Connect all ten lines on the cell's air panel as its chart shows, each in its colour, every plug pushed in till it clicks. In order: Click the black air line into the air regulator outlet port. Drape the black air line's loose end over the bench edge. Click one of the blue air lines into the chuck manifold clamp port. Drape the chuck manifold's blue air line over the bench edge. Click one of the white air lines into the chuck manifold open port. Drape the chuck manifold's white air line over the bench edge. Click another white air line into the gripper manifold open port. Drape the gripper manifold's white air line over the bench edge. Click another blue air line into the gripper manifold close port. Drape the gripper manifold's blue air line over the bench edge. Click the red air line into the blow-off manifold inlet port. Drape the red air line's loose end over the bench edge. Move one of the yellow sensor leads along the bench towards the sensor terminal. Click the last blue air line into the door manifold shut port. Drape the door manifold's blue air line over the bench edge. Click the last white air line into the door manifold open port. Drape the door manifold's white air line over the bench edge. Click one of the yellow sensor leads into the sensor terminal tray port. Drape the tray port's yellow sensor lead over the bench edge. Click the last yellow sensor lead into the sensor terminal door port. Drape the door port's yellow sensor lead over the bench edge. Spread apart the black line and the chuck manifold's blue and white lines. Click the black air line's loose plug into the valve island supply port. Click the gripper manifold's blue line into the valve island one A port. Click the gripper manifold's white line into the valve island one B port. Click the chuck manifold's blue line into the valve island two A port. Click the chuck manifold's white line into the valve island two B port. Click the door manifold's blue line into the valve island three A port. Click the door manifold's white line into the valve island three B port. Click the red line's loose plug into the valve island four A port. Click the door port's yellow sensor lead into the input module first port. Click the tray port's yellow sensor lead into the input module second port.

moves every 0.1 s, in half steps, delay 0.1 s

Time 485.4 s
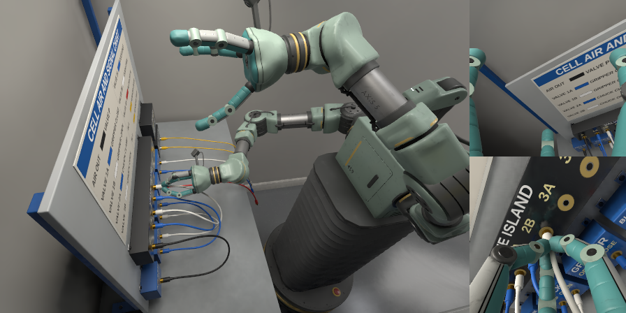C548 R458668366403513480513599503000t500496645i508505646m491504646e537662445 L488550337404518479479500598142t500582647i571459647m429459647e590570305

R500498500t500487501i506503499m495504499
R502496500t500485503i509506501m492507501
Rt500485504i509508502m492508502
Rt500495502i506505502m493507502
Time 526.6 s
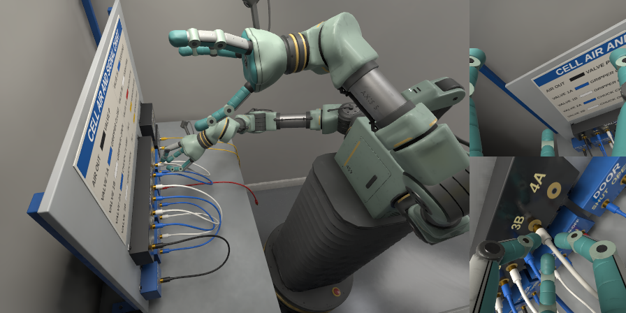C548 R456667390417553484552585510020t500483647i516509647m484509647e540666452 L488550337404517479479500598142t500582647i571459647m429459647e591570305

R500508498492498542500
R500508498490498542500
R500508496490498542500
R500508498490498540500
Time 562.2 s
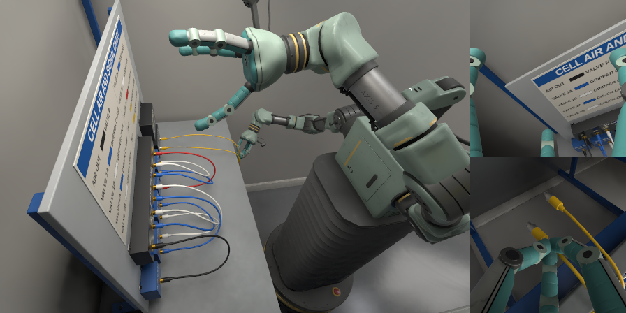C548 R529738471460568439471427438000t500498647i506505648m495506649e623700500 L488550338404517479479500598142t500582647i571459647m429459647e591570305

R512398489523476521500
R509400486525474523500
R507400484525472525500
R507402484525472525500
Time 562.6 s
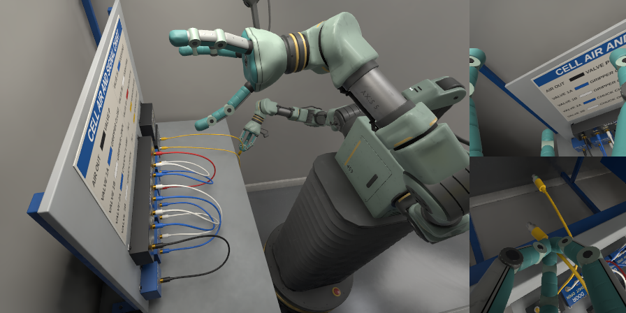C548 R531721470460572443490435425000t500498647i506505648m495506649e624693506 L488550337404517479479500598142t500582647i571459647m429459647e591570305

R505402484525470525500e483458529
R505404484527472525500e477458527
R501404484527472525500e473458525
R493410482527474527500
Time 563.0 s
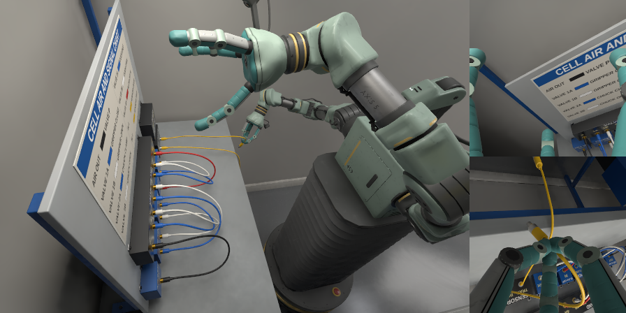C548 R531705467458574448513448416000t500498647i506505648m495506649e621685511 L488550337404517479479500598142t500582647i571459647m429459647e591570305

R481416481527474529500
R469426481527474529500
R459430480527476531500
R453434480525476531500
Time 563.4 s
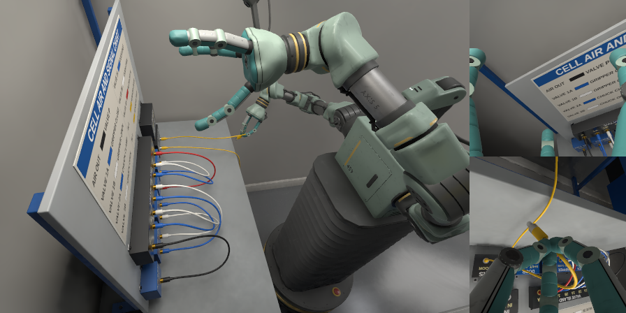C548 R526692464453575453533466412000t500498647i506506648m495506649e613678514 L488550337404517479479500598142t500582647i571459647m429459647e591570305

R449436480525478531500
R447438482527478531500
R447438482527478533500
R449438480527478533500e448466500
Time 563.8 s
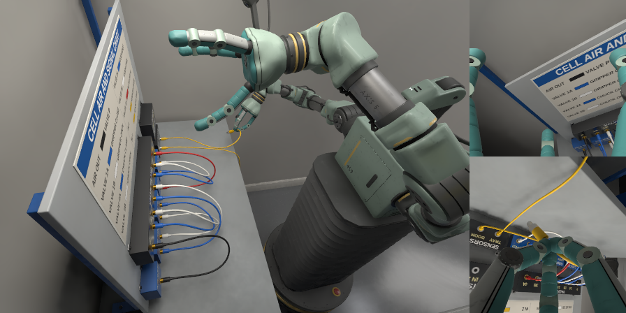C548 R516681461445572458550488414000t500498647i506506648m495506649e604671515 L488550337404517479479500598142t500582647i571459647m429459647e591570305

R449438480527478533500e448470496
R449438480527478533500e448470494
R449438482527478533500e448476490
R449440482527478531500
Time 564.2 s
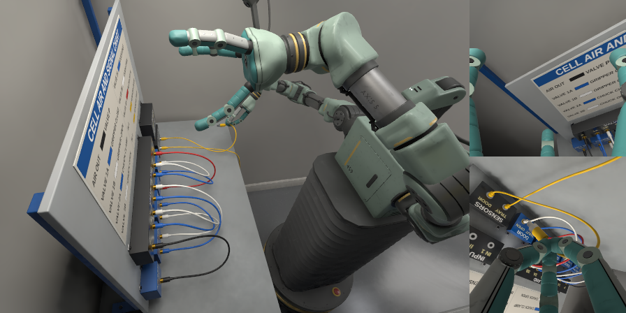C548 R506671458437567461561512422000t500498647i506506648m495506649e595665515 L488550337404517479479500598142t500582647i571459647m429459647e591570305

R449440480527478531500
R447440480527480533500
R447442480527480533500
R445450478527480529500
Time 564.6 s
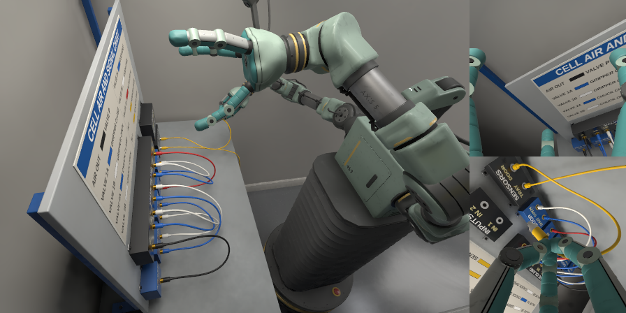C548 R496661455430561463566536434000t500498647i506506648m495505649e586663511 L488550337404517479479500598142t500582647i571459647m429459647e591570305

R445458478531480525500e430518453
R443472474533480521500
R441484471537482520500
R439494469539484518500
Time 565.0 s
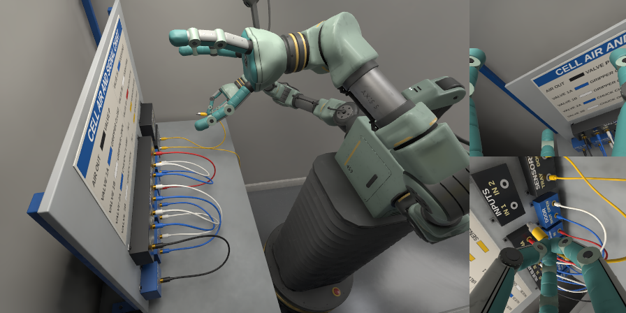C548 R486656451426558466567556451000t500498647i506506648m495505649e574665503 L488550338404517479479500598142t500582647i571459647m429459647e591570305

R439500467541484516500
R439502467541484514500
R439504467541484514500
R437504467541486514500
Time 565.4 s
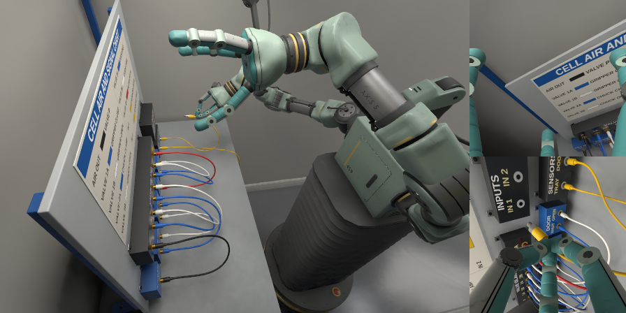C548 R474657446424559473565571474000t500498647i505506648m495505649e563666494 L488550337404517479479500598142t500582647i571459647m429459647e591569305

R437504467541486516500
R441506469539486514500e453512436
R445512472535486514500
R449522476530488511500
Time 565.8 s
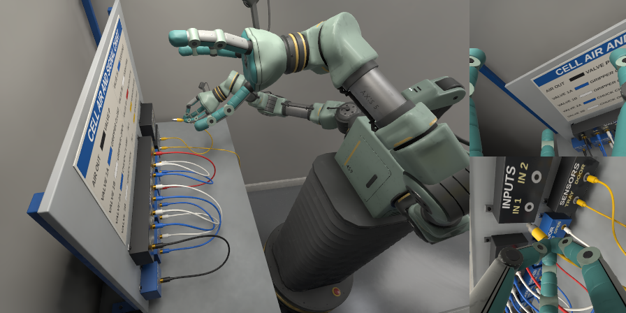C548 R463658441422559480560580498000t500498647i505506648m495505649e555667484 L488550337404517479479500598142t500582647i571459647m429459647e591570305

R453528482524490511500
R461530486516492509500
R468530491510494506500
R478522493506496506500
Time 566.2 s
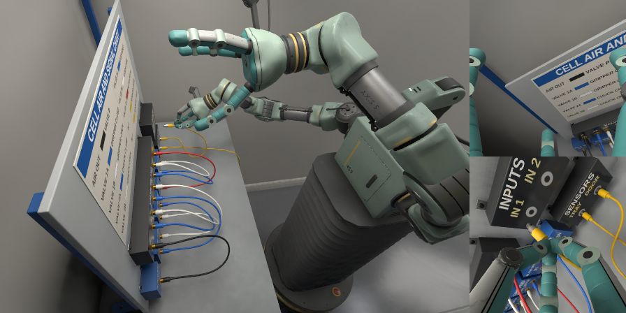C548 R455664439420557482556582510000t500498647i505506648m495505649e553670479 L488550337404517479479500598142t500582647i571459647m429459647e591569305

R486516493
hold
hold
hold
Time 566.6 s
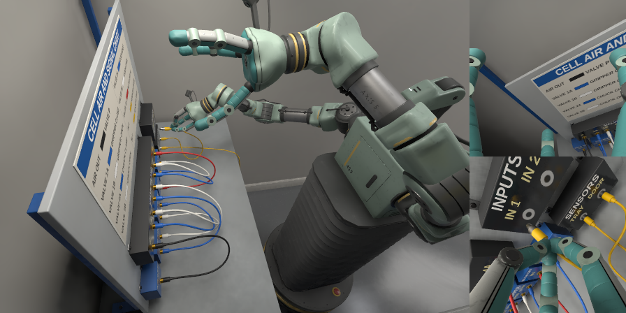C548 R453666438419556482554583512000t500498647i505506648m495505649e553671477 L488550338404517479479500598142t500582647i571459647m429459647e591569305

hold
hold
R498496498502504496500
R492494496502508490500
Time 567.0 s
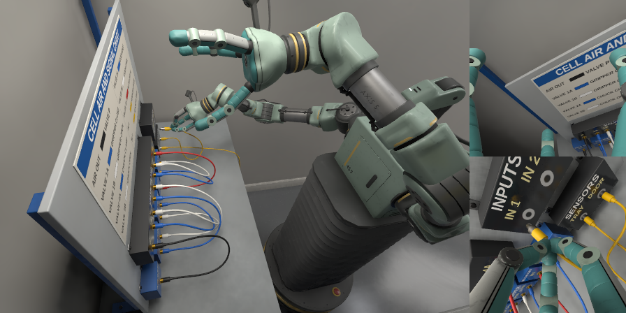C548 R453667438419556483555583512000t500498647i505506648m495505649e552671477 L488550338404517479479500598142t500582647i571459647m429459647e591569305

R486492493505512482500
R482490491505516478500
R482492491505516480500
R486492491505514484500
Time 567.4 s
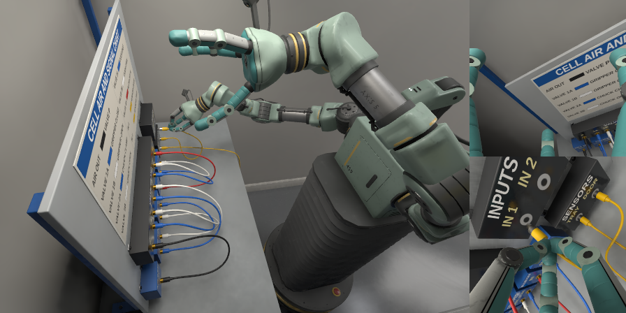C548 R450666438425565491565576509000t500498647i505506648m495506649e546666471 L488550337404517479479500598142t500582647i571459647m429459647e591569305

R494494496502508490500
hold
hold
hold
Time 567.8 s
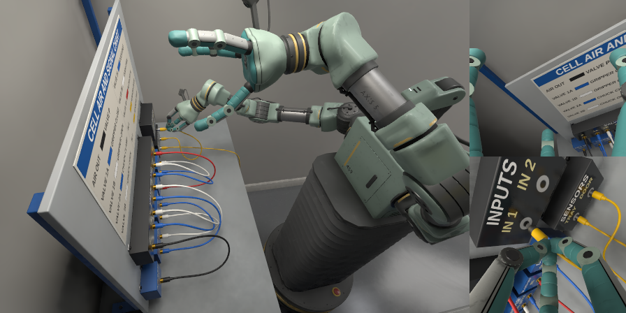C548 R449666437428569494568573507000t500498647i505506648m495506649e544663468 L488550337404517479479500598142t500582647i571459647m429459647e591569305

hold
hold
hold
R504494498
R504494498
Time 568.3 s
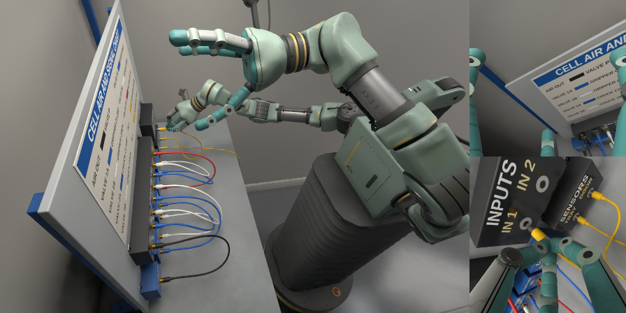C548 R449666437428569494568573507000t500498647i505506648m495506649e544663468 L488550337404517479479500598142t500582647i571459647m429459647e591569305

R500494498
R496494496
R494496496
R494496494
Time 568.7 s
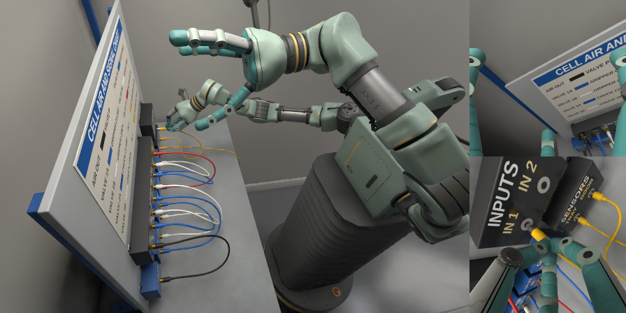C548 R448666437428569494568573507000t500498647i505506648m495506649e544663467 L488550338404517479479500598142t500582647i571459647m429459647e591569305

R494496496
R496494496t500535470i459474452m543473449
R496494496t500531476i463476462m539475459
R496496496t500533473i461475457m541473454
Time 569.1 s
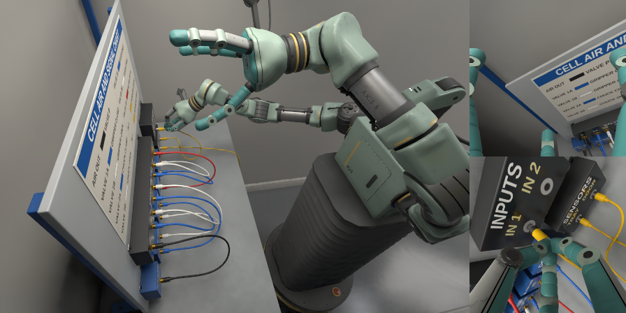C548 R447665437428569494568573507000t500498647i506506648m495506649e543662466 L489550338404517479479500598142t500582647i571459647m429459647e591569305

R494498496t500536469i459473451m543472448
R494498496t500537467i458472448m544472444
hold
hold
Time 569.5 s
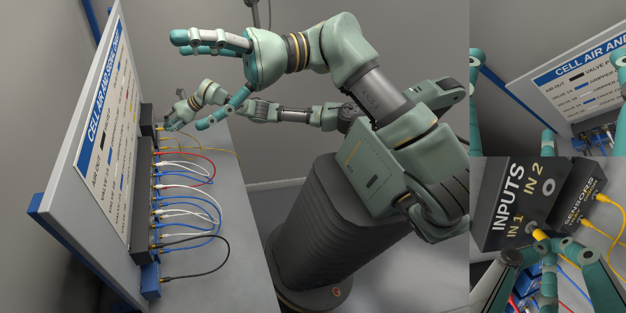C548 R446665437428569494568573507000t500499647i506506648m495506649e543662465 L489550338404517479479500598142t500582647i571459647m429459647e591570305

hold
Rt500533471i461474454m541473451
R500498498t500516486i476483477m525482475
R502498498t500493498i499496495m500497494
R504498498500500502500t500485500i509502499m490503498
R504498498500500508500i510503500m489504499
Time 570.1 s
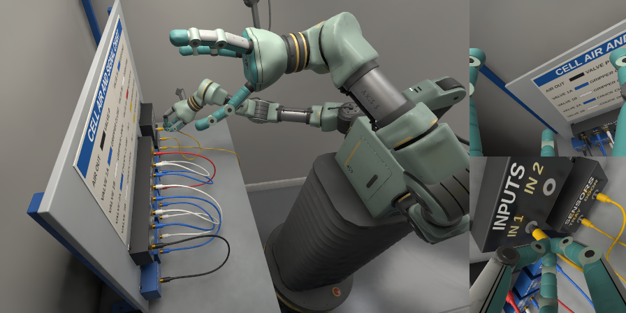C548 R446665436428569494568573507000t500494645i507505646m493505646e543662465 L488550337404517479479500598142t500582647i571459647m429459647e591570305

R504500500497498516500i510505501m490505501
R504504500495496526500i504502501m496502501
R504506500495494534500i500501500m500500501
R504508500494492540500i499499500
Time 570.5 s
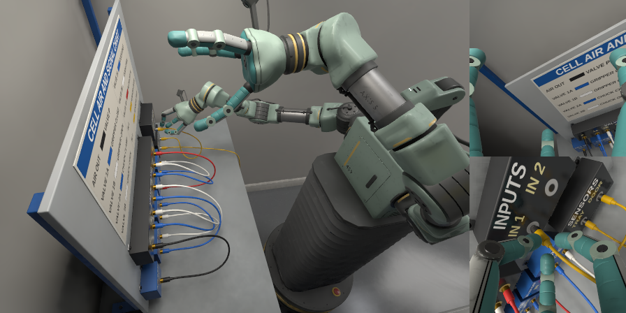C548 R445666436421561492561579507020t500483646i516509647m484509646e547667470 L488550337404517479479500598142t500582647i571459647m429459647e591569305

R502508498492492542500
R502508498492492544500e543564522
R500508498492492544500i499500500e541562514
R500508498494492544500e542560510
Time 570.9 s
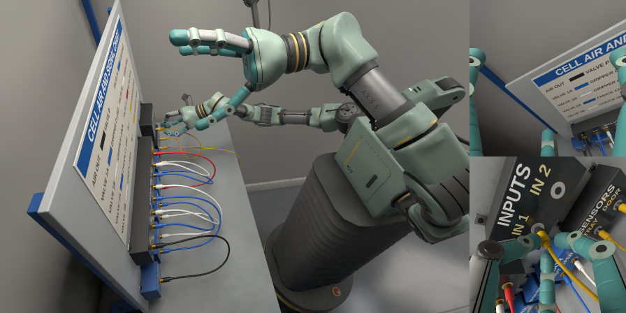C548 R445667436409540486539592505018t500483646i515508646m485508647e554678475 L488550338404517479479500598142t500582647i571459647m429459647e591569305

R500508498494492542500e538554506
R502506498494494536500
R502504498495494528500
R502500498
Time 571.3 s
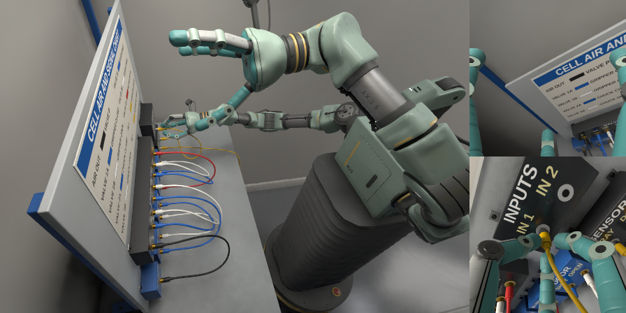C548 R444669436403517481517599503018t500483646i515509646m485508647e561686476 L488550337404517479479500598142t500582647i571459647m429459647e591569305

hold
hold
R504498498500500502500t500504500i497498500m504498500
Ri496498500m505498500
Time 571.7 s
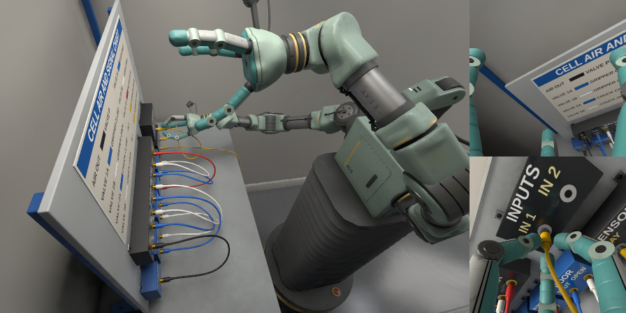C548 R444669436403512479512599502018t500483646i514508646m485508647e561687476 L488550337404517479479500598142t500582647i571459647m429459647e591569305

Rt500504500i496498500m505497500
Rt500504500i496497500m505497500
R502496498t500504500i496497500m505497500
Rt500499500i496497500m501500499
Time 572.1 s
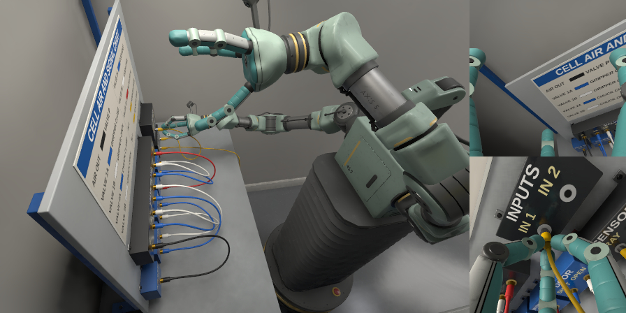C548 R444669436403512479511599502007t500488647i510506647m490506647e562688476 L488550337404517479479500598142t500582647i571459647m429459647e591569305

Rt500507497i491495495m510494494
Rt500521487i474485479m527484478
Rt500527482i468482470m534480470
Rm533481470
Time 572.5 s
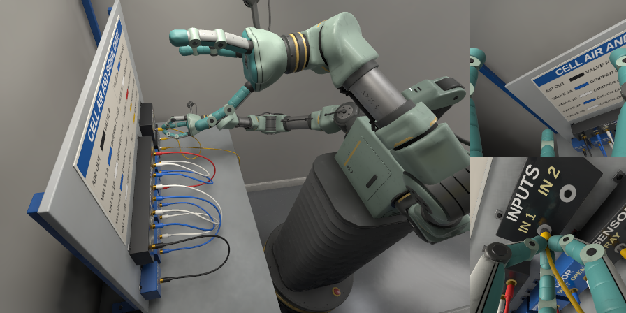C548 R444669436403512479511599502002t500491645i508504646m492504646e561687476 L488550338404517479479500598142t500582647i571459647m429459647e591569305

Ri469483472
R500492498m532482471
R496488498
R494488498t500525482i467482469m534481468
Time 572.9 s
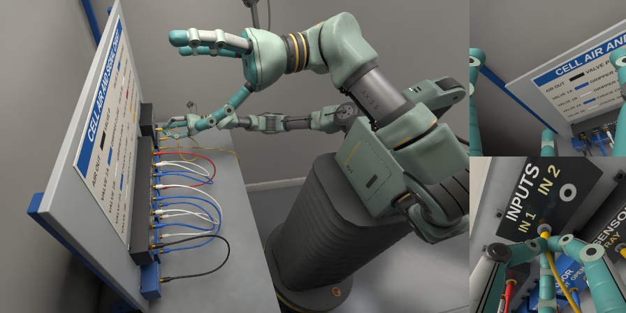C548 R444669436403512479512599502001t500492645i508504646m493504646e561687476 L488550337404517479479500598142t500582647i571459647m429459647e591570305

R490490496t500528479i464480464m537479463
R488492496t500531475i462479458m539477456
R486492495t500532474i461478456m540477454
R484490495
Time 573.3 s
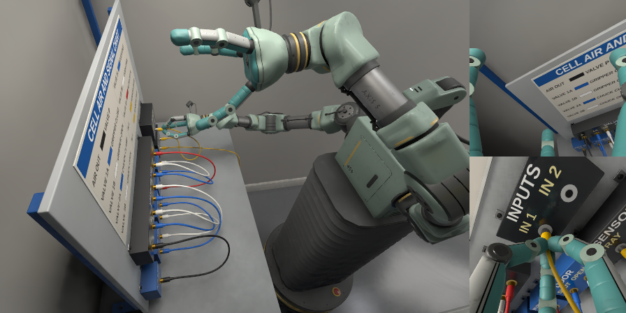C548 R444669436403513479512599503000t500492645i508504646m493504646e561687476 L489550338404517479479500598142t500582647i571459647m429459647e591570305

R484490495i461478455
R484490493
R486492493
hold
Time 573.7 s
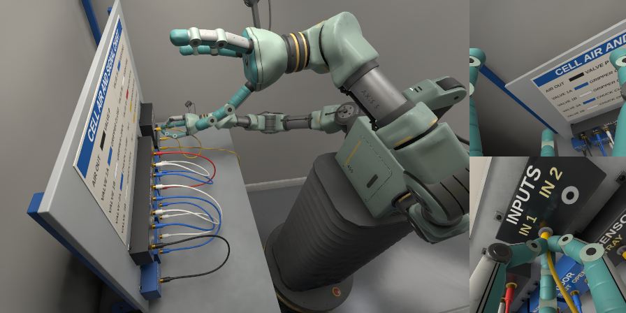C548 R443669436403512479512599503000t500493644i508503646m493505646e560686475 L489550338404517479479500598142t500582647i571459647m429459647e591570305

hold
hold
hold
hold
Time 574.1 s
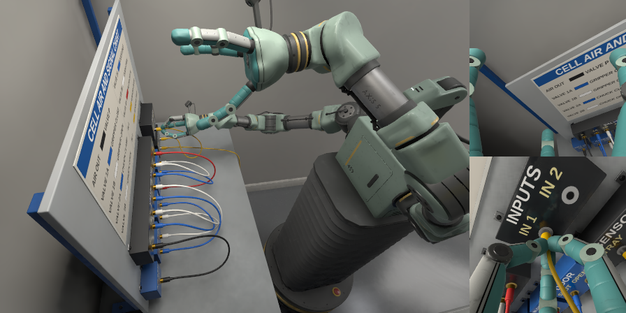C548 R443669436403512480512599503000t500493644i508503646m493505646e560686475 L489550338404517479479500598142t500582647i571459647m429459647e591570305

R492496494
R498498496t500530475i461479456m540476455
R500498496t500522483i469484470m532481469
R500498496t500504496i489495491m511493491
R502498496t500490502i507505500m493503500
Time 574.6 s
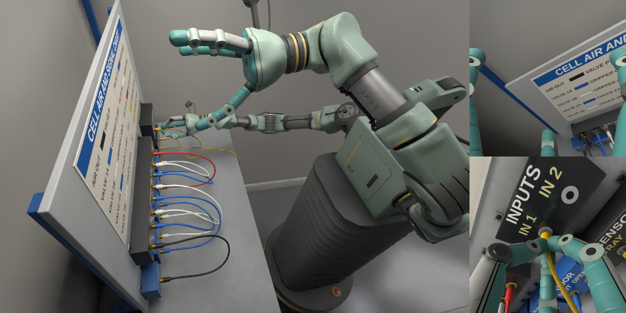C548 R443669436403512480512599502000t500493644i508503645m493505646e560687475 L488550337404518479479500598142t500582647i571459647m429459647e591570305

Rt500488503i509508501m490506501
Rt500487504i510509503m489506502
R504496498i506505502m494504502
Rt500499500i502501500m498501500
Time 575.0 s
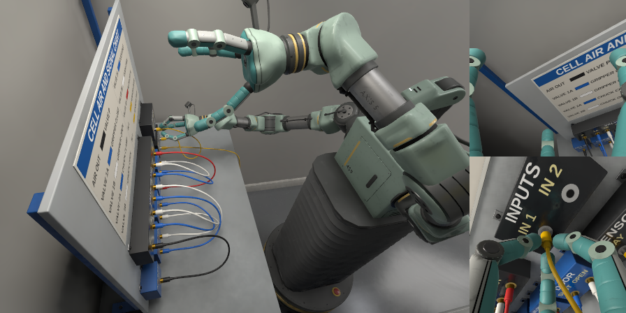C548 R443669435403512479511599502023t500480647i517510647m483510646e560687475 L488550337404518479479500598142t500582647i571459647m429459647e591570305

Rt500502499i499499500m501500500
R504496498m501499500
Rt500499500i501500500m499500500
R506492498
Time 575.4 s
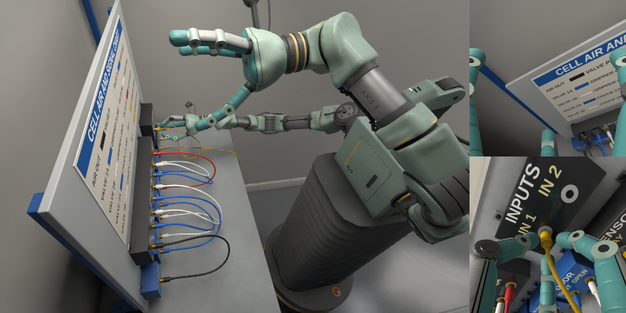C548 R443669436403512479511599502023t500480646i517510647m483510647e560687475 L488550338404517479479500598142t500582647i571459647m429459647e591569305

R510484498
R516472501
R522460503498500498500
R532450507494500496500e499486514
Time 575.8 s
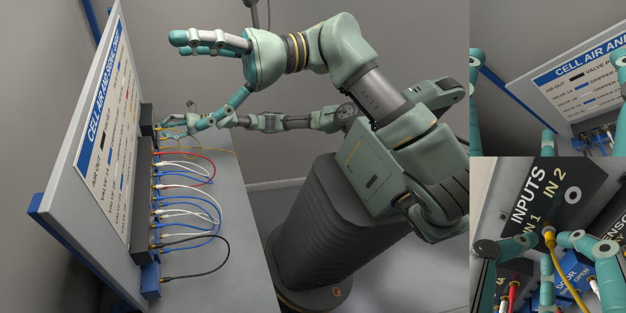C548 R445666436403512480512599502025t500479647i518510647m482510647e561686477 L488550337404517479479500598142t500582647i571459647m429459647e591569305

R540446510488500492500
R548448512481498487500
R551450516473498483500
R557452518467496481500
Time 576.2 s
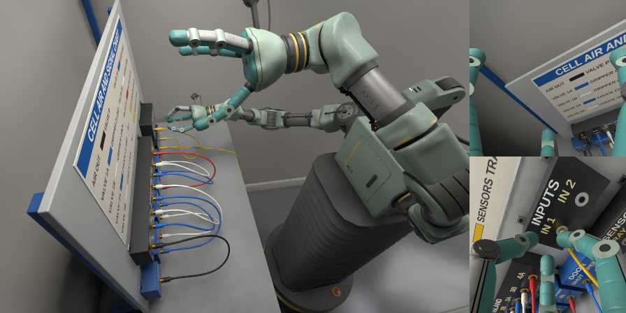C548 R452657438404516478518598492026t500479647i518510647m482510647e562682482 L488550337404517479479500598142t500582647i571459647m429459647e591569305

R559456521465496477500
R561464521463498474500e514474539
R559470523463500474500e517478535
R559482525463502474500e523484535
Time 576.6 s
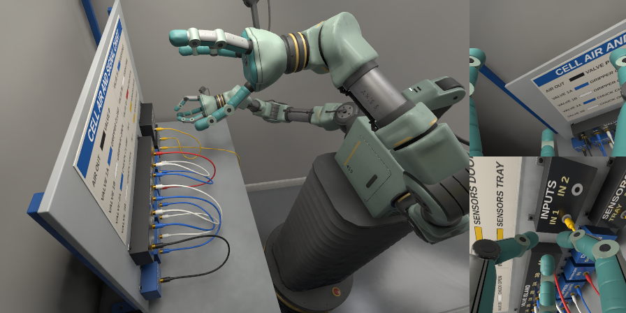C548 R462652442407524472532590471026t500479647i518510647m482510647e565678489 L488550338404517479479500598142t500582647i571459647m429459647e591570305

R559494527463504472500e528484537
R561506529463508470500
R563516529465510471500
R563520529465512471500
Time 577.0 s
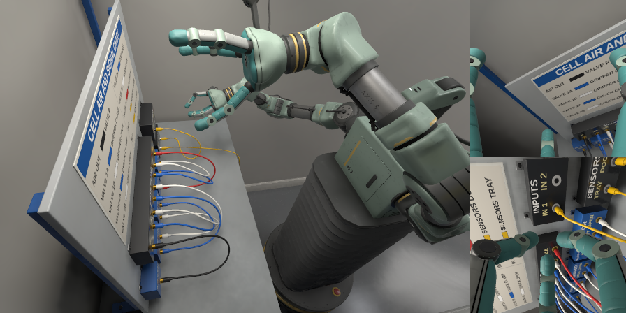C548 R472652447411533469544575451026t500479647i518510647m482510647e571675497 L488550338404517479479500598142t500582647i571459647m429459647e591569305

R563522529465510471500
R561522529465510471500
R561522529465510471500e548484540
R561524529465512471500e550484538
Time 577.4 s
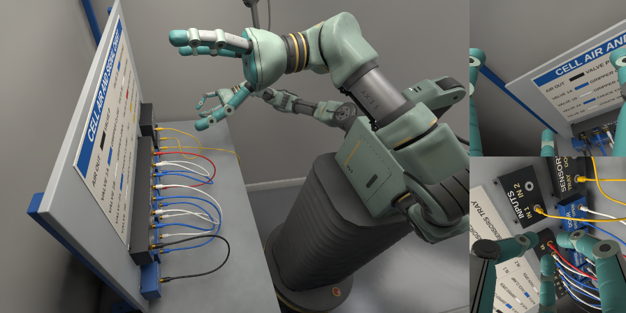C548 R483657452415541467552554434026t500479647i518510647m482510647e581672505 L488550337404517479479500598142t500582647i571459647m429459647e591570305

R563524531465512471500e554482538
R563522531467512471500e558478539
R563522531467510471500e557482532
R561522531467510471500
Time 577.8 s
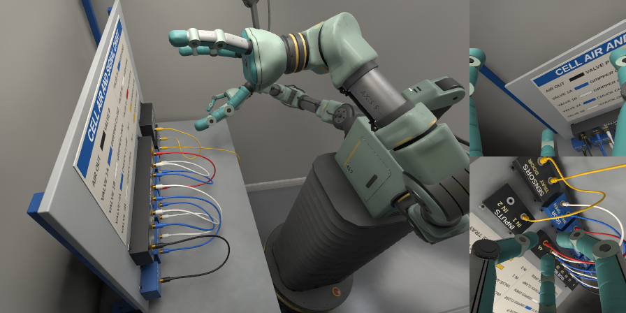C548 R493662458421549464554530421026t500479647i518510647m482510647e591669512 L488550338404517479479500598142t500582647i571459647m429459647e591570305

R561526529465510469500
R559530527465512469500
R557538524467514469500
R555550520469516469500
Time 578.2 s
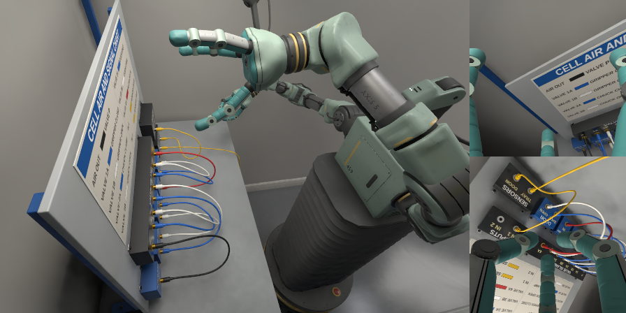C548 R503668463427554458551503414026t500479647i518510647m482510647e601670515 L488550337404517479479500598142t500582647i571459647m429459647e591570305

R553560516471516469500
R552570510471518469500
R550576508471518467500e542542490
R548580508473518467500e543540488
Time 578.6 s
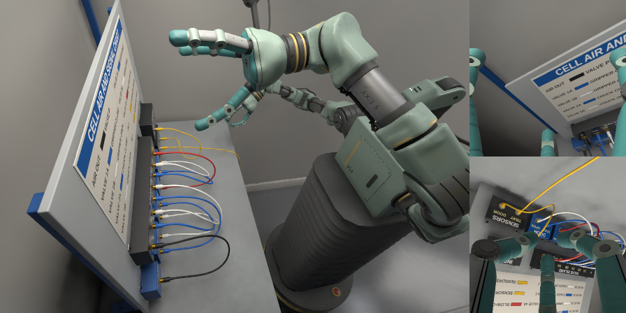C548 R512680465434560455540478411026t500479647i518510647m482510647e609677514 L488550337404517479479500598142t500582647i571459647m429459647e591570305

R548580508473518467500e543538488
R548580508473520467500e545532488
R548582506473520467500e545530488
R548580506473520467500e541528486
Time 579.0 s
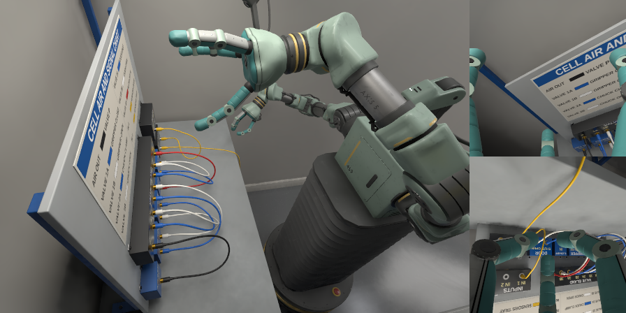C548 R520695467441565452523457413026t500479647i518510647m482510647e618684511 L488550338404517479479500598142t500582647i571459647m429459647e591570305

R548582508473518467500
R548580508473518467500
R546582508473518467500
R544580506473520467500
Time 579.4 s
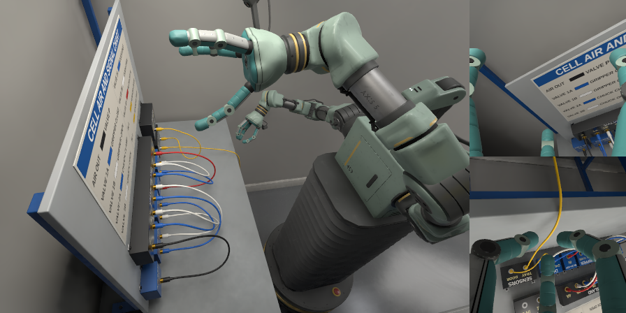C548 R528709468448568447504440420026t500479647i518510647m482510647e626689509 L488550337404517479479500598142t500582647i571459647m429459647e591570305

R542582504473520467500
R534580499473518469500
R524580493473516471500e507528478
R507576482475516473500e491532476
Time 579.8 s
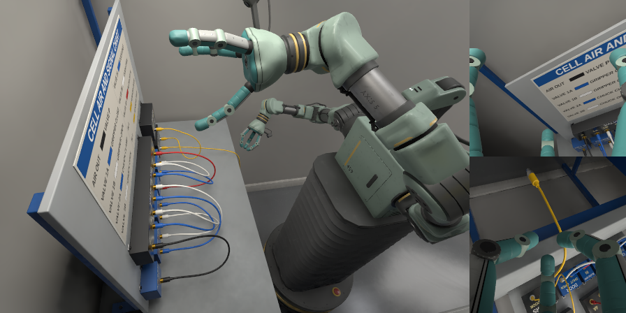C548 R534724468455568442483429431026t500479647i518510647m482510647e631692506 L488550337404517479479500598142t500582647i571459647m429459647e591570305

R495572476475516475500e479534475
R487564473479514477500e473530477
R487556475481512481500
R491540480487508485500
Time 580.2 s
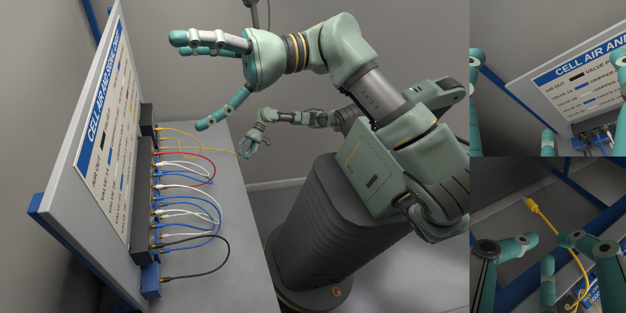C548 R533736464459565436467424444026t500479647i518510647m482510647e627698502 L488550337404518479479500598142t500582647i571459647m429459647e591570305

R495526486492506492500
R498510492496502496500
R500502496
hold
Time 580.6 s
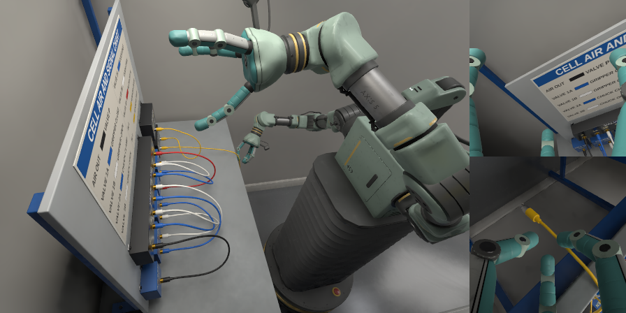C548 R532740462461564434462423448026t500479647i518510647m482510647e626700500 L488550337404517479479500598142t500582647i571459647m429459647e591570305

hold
R500502496
R498510490502500502500
R497522484
R495530478504502504500
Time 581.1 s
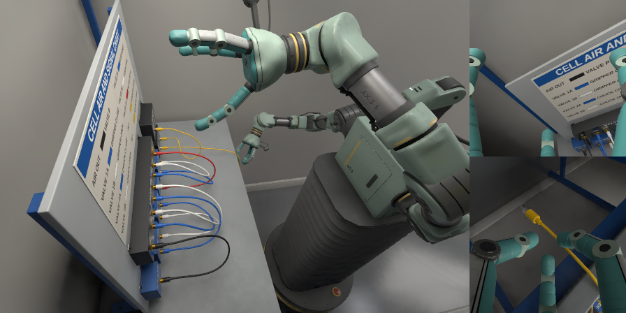C548 R531742461460564434463423447026t500479647i518510647m482510647e625701499 L488550337404517479479500598142t500582647i571459647m429459647e591570305

R493536476504502506500
R493538474
R495530478502500504500
R499520484502500502500
